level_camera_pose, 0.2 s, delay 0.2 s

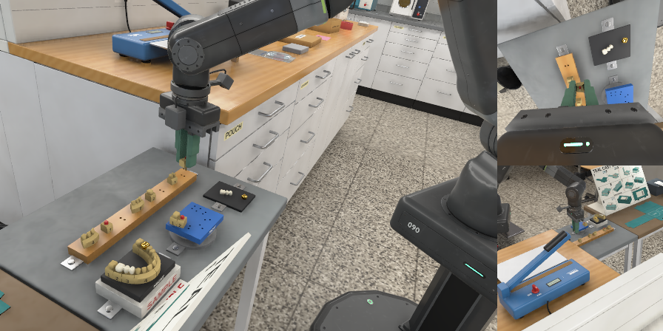R -74 347 613, 0 100 0, 81 0 -59, 15. Camera 429, 7 49 87, 99 -14 0
R481587403500600500581500441015

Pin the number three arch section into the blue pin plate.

R486586384500600500540500408000
